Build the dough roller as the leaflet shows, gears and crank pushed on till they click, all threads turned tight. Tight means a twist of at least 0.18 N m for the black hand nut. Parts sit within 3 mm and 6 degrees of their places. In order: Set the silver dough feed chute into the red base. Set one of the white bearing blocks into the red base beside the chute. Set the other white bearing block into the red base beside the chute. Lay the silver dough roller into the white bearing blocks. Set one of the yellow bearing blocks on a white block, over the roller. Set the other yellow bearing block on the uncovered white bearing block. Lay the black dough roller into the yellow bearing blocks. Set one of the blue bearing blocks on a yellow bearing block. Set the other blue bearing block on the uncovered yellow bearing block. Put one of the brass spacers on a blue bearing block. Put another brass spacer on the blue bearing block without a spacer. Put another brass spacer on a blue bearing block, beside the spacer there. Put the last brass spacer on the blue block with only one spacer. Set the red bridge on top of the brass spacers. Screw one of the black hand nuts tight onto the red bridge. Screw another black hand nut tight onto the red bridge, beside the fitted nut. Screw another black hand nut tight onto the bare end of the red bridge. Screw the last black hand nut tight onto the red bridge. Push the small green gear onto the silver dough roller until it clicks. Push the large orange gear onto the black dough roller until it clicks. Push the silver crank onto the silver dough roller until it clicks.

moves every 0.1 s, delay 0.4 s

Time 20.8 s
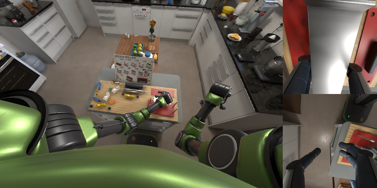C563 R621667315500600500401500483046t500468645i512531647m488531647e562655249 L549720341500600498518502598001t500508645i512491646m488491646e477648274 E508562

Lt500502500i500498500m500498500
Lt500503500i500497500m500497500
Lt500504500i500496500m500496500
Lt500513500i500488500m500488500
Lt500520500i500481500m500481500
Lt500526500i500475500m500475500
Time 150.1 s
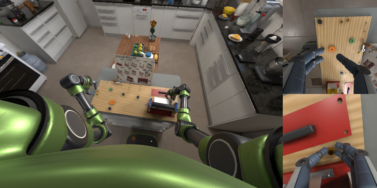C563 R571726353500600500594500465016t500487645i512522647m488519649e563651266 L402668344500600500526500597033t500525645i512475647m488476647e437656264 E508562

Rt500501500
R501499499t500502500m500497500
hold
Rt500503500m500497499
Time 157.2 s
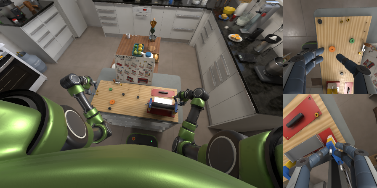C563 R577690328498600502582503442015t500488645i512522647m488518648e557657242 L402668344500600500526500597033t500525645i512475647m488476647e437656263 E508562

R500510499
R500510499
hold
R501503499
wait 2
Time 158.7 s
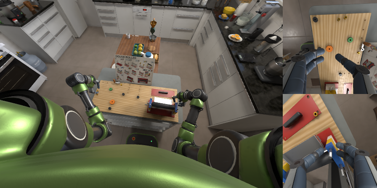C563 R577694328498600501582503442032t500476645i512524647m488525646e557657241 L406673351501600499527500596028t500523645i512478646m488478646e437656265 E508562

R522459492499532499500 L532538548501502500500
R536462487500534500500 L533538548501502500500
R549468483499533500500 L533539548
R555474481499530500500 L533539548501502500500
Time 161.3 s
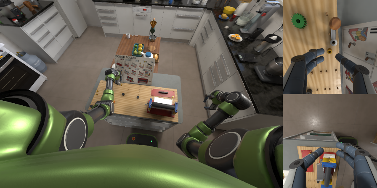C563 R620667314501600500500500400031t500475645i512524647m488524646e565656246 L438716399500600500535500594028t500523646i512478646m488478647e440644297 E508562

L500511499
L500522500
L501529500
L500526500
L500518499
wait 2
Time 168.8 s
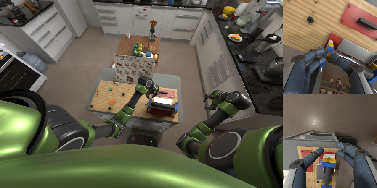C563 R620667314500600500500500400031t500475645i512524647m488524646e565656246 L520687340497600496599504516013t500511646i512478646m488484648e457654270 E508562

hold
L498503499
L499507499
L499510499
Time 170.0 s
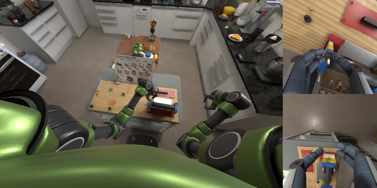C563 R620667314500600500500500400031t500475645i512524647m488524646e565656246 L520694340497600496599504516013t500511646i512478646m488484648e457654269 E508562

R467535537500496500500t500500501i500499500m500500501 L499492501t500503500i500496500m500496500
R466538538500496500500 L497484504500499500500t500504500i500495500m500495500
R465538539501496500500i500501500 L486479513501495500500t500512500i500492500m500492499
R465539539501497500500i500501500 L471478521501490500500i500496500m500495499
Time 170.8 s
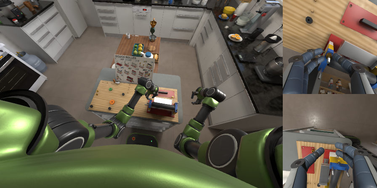C563 R605684331500600499507499400028t500477646i512521646m488522647e561656246 L519690341497600496598504518025t500518646i512472646m488478648e457654270 E508562

R467536537501496500500 L429485505501479500500
R470534535501496500500 L430485503501480500500
R478531525 L430486501501482500500
R487525515501498500500 L430486500501482501500
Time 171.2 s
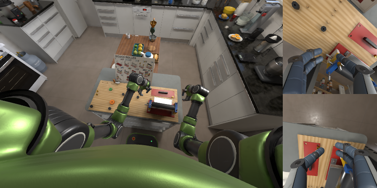C563 R594698345500600499511499401028t500477645i512522646m488522647e560656250 L501683348499600496592503540034t500525646i512473646m488476647e452655268 E508562

R494515505 L429487499501483501500
R498506501 L429487498500483501500
L429488496500484501500
L430489495500484501500
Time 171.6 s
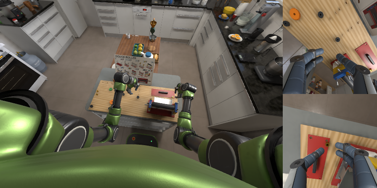C563 R584710357500600499516499401028t500477645i512522646m488522647e561654257 L478678350500600497579501561032t500525646i512476646m488475647e447656263 E508562

L430490495501484501500
L430490494501483501500
L429490492501483501500
L429490490501483501500
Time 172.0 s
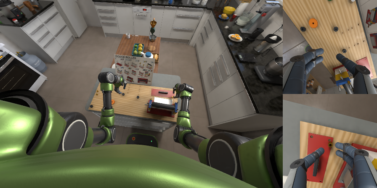C563 R582714359500600500516500401028t500477645i512522646m488522647e561654259 L454674350501600498566501575032t500525646i512476646m488475647e444656260 E508562

L431491489501483501500
L436492489501483501500
L447494489500486501500
R500500499 L461496491500489501500
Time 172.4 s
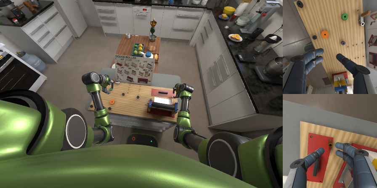C563 R582714359500600500516500401028t500477645i512522646m488522647e561654258 L430671348501600499549500587032t500525646i512476646m488475647e442656260 E508562

L477497494
L490498497500497501500
hold
hold
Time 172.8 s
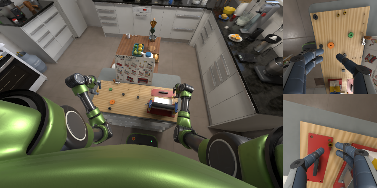C563 R582714359500600500516500401028t500477645i512522646m488522647e561654258 L408668345501600500531499595032t500525646i512476646m488475647e438656263 E508562

hold
hold
hold
R501499499 L502500499
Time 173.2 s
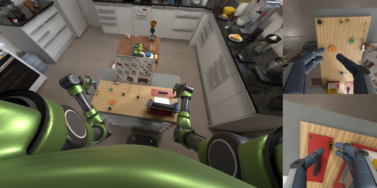C563 R582714359500600500516500401028t500477645i512522646m488522647e561654258 L402667343501600500526500597032t500525646i512476646m488475647e437656263 E508562

hold
hold
hold
R500499499
hold
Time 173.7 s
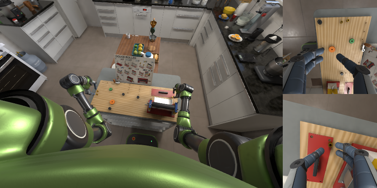C563 R583714359500600500516500401028t500477645i512522646m488522647e561654258 L402668344500600500526500597032t500525646i512476646m488475647e437656263 E508562

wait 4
R501511498
R502522497500499500500
R502529497
R501527498
R500518499
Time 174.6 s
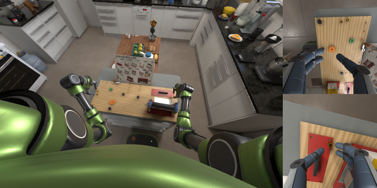C563 R583714359500600500516500401028t500477645i512522646m488522647e561654259 L402668344500600500526500597032t500525646i512476646m488475647e437656263 E508562

R500509499
hold
L500499498
hold
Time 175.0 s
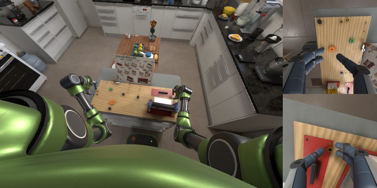C563 R583722358500600500517500401028t500477645i512522646m488522647e561654259 L402668344500600500526500597032t500525646i512476646m488475647e437656263 E508562

Rt500504501m500496500
hold
Rt500504501
Rt500506500m500496500
Rt500507499m500496500
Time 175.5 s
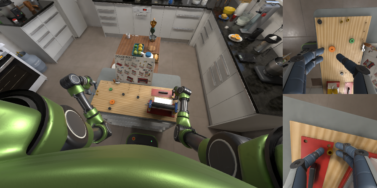C563 R583725358500600500517500401028t500477645i512522646m488522647e561654260 L402668343500600500526500597032t500525646i512476646m488475647e437656263 E508562

Rm500495500
Rm500495499
Rt500502500m500495499
Rt500503500m500495499
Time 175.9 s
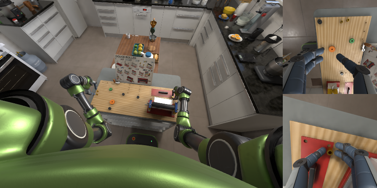C563 R583725358500600500517500401021t500482646i512522646m488518647e561654259 L402668343500600500526500597032t500525646i512476646m488475647e437656263 E508562

Rt500504500m500495499
Rt500505499m500494499
hold
Rt500505498m500493498
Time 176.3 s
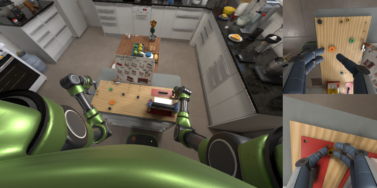C563 R583725358500600500517500401015t500486646i512522646m488514647e561654260 L402668343500600500526500597032t500525646i512476646m488475647e437656263 E508562

hold
R500498499
R500489498
R500476497500498500500
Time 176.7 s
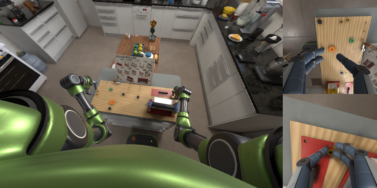C563 R583725358500600500517500401013t500488646i512522646m488514648e561654260 L402668343500600500526500597032t500525646i512476646m488475647e437656263 E508562

R499460492500493500500
R497449485500487500500
R495442478500483500500
R494439473500481500500
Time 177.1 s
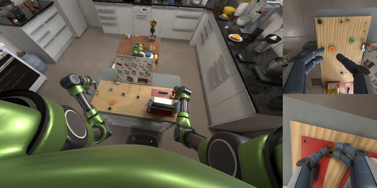C563 R583724358500600500517500401013t500488646i512522646m488514648e561654259 L402668343500600500526500597032t500525646i512476646m488475647e437656263 E508562

R493440468500480500500
R492441464499479500500
R491445459499478500500
R490450456499476500500
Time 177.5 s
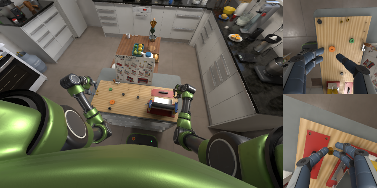C563 R582709355500600500529500404013t500488646i512522646m488514648e560655255 L402668343500600500526500597032t500525646i512476646m488475647e437656263 E508562

R489463451499471501500
R489477451499467501500
R492497461499473501500
R495511477499482500500
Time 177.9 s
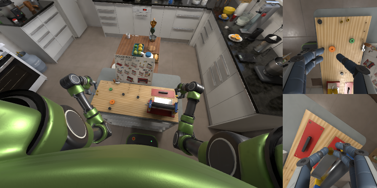C563 R579688344501600501551500414013t500488646i512522646m488514648e559656250 L402668344500600500526500597032t500525646i512476646m488475647e437656263 E508562

R498514490
hold
R500503499
hold
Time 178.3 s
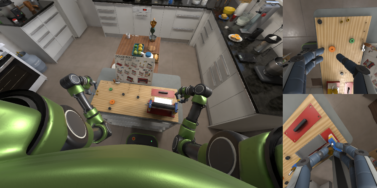C563 R576679328500600501577500436013t500488646i512522646m488514648e557657243 L402668344500600500526500597032t500525646i512476646m488475647e437656263 E508562

hold
hold
hold
hold
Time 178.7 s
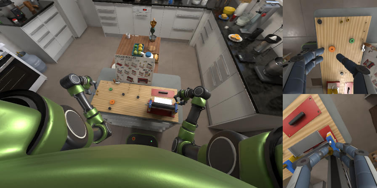C563 R575683326501600500581500442013t500488646i512522646m488514648e557657241 L402668344500600500526500597032t500525646i512476646m488475647e437656263 E508562

hold
R504500504498499499500
R507500508496499498500
R507501509496499498500
R505503506
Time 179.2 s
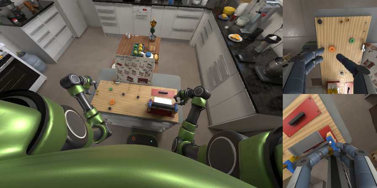C563 R575683326500600500581500441013t500488646i512522646m488514648e557657241 L402668344500600500526500597032t500525646i512476646m488475647e437656264 E508562

R502505502
R501506500
R500508499500500500500
R500511498
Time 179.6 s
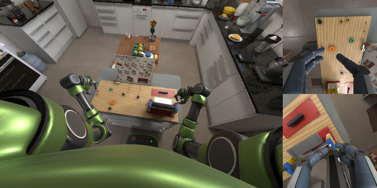C563 R577683328502600496582496442013t500488646i512522646m488514648e558656245 L402668344500600500526500597032t500525646i512476646m488475647e437656263 E508562

R500514498
R500515499
R500511499
hold
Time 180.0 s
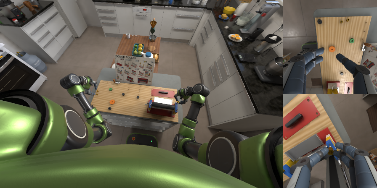C563 R577685329502600496582496442013t500488646i512522646m488514648e558656246 L402668344500600500526500597032t500525646i512476646m488475647e437656263 E508562

hold
hold
hold
R501503499
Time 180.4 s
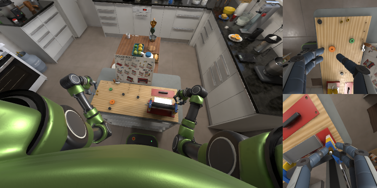C563 R577690329502600495582495442013t500488646i512522646m488514648e558656244 L402668344500600500526500597032t500525646i512476646m488475647e437656263 E508562

R501507499
R501510499
R500509499
R500506499
R500503499
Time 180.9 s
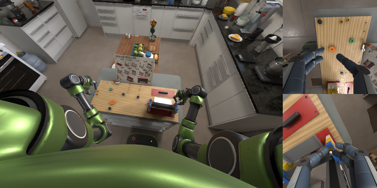C563 R577691329502600496582495442013t500488646i512522646m488514648e558656244 L402668344500600500526500597032t500525646i512476646m488475647e437656263 E508562

hold
hold
Rt500499500m500498499 L496508504500504500500t500497499i500501500m500503499
R500500499t500499500m500499500 L491517509500509500500t500493498i500504499m500505498
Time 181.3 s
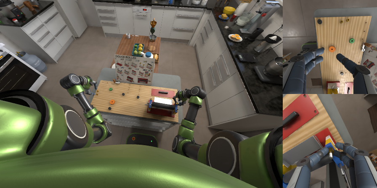C563 R577694329502600495582495442013t500488646i512522646m488514648e557657244 L402668344500600500526500597032t500525646i512476646m488475647e437656263 E508562

Rt500499500i500502500m500501500 L483529515500514500500t500498499i500501500m500502499
R500499499t500498500i500503500m500503500 L477538520500517500500t500495499i500504499m500504499
R500493499t500496500i500505500m500504500 L473544524500517500500t500502501i500500501m500499501
R500484499500502500500t500488500i500508500m500510499 L473547525501516500500
R503471499501513500500m500508499 L472547525501516500500t500503501
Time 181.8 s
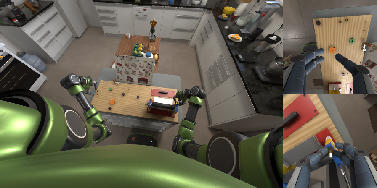C563 R577694329502600496582496442014t500487646i512522646m488515648e557657244 L400671346500600500532500595026t500521645i512478646m488479646e436656264 E508562

R509463497501524500500i500502500 L472547525501515500500
R523460491502533501500i500497500m500502500 L472547525501516501500
R537462486502535501500i500495500 L473547525501516501500
R549468482502533500500i500495500m500499500 L474545524501518501500
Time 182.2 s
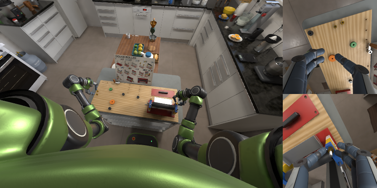C563 R577691329502600495581495441028t500480646i512528647m488521648e558656244 L392686354501600499550500587027t500522645i512478647m488479646e431654270 E508562

R555474480502530500500 L477542522500518500500
R558479479501527499500 L484535515501514500500
R559482479501526499500 L491527508501509500500
R557485479501525499500 L497516502
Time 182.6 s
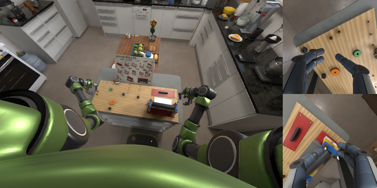C563 R585678326500600497554498416034t500475646i512527646m488525647e558657243 L382703363501600500566500575028t500523645i512478647m488478647e424650279 E508562

R554487479501523499500
R544490483501519499500
R532493487500514499500
R518496493500509499500
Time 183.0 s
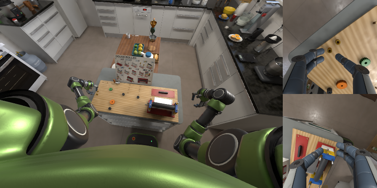C563 R605670319500600499524499403032t500475646i512525646m488524647e561656244 L376715368501600500577499564028t500523645i512478647m488478647e415643289 E508562

hold
hold
R500500499500500500500
hold
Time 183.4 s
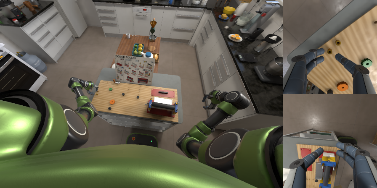C563 R619667314500600500503500400032t500475646i512524646m488524647e565656246 L376716368501600500577499564028t500523645i512478647m488478647e414643290 E508562

hold
hold
hold
hold
L502510499
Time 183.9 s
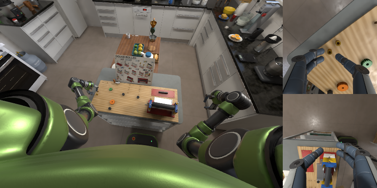C563 R620667314500600500500500400032t500475646i512524646m488524647e566656246 L376716368501600500577499564028t500523645i512478647m488478647e414643290 E508562

L503521498499501501500
L503528498
L501526499
L501517499
hold
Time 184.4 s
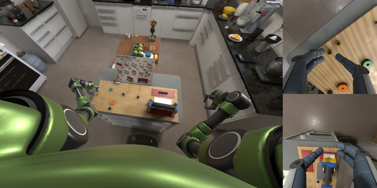C563 R620667314500600500500500400032t500475646i512524646m488524647e566656246 L376718368501600500577499564028t500523645i512478647m488478647e414643290 E508562

hold
hold
Lt500495501m500503501
hold
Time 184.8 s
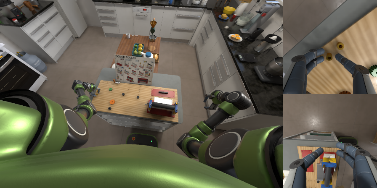C563 R620667314500600500500500400032t500475646i512524646m488524647e566656246 L377726368500600499577501563028t500523645i512478647m488478647e413641292 E508562

Lt500495501m500503501
Lt500493499m500505500
Lt500493499m500505500
Lt500492498m500506499
Lt500496499m500506499
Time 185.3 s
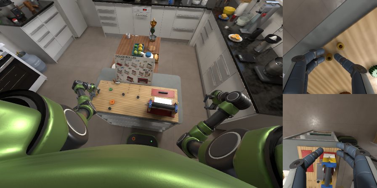C563 R620667314500600500500500400032t500475646i512524646m488524647e566656246 L377726368500600499577501563023t500519646i512478647m488480647e413641293 E508562

Lm500507498
hold
Lm500508497
hold
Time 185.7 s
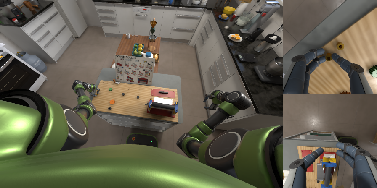C563 R620667314500600500500500400032t500475646i512524646m488524647e566656246 L377726368500600499577501563014t500512646i512478647m488484648e413641293 E508562

Lm500508497
Lt500497499
L500497499
L502489498
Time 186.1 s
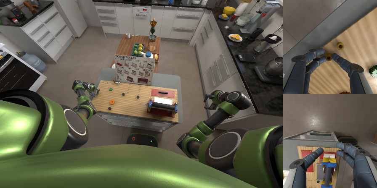C563 R620667314500600500500500400032t500475646i512524646m488524647e566656246 L377726368500600499577501563014t500513646i512478647m488485647e413641293 E508562

L506479496500501500500
L521474488501504500500
L538474480500506500500
L553476474500508500500
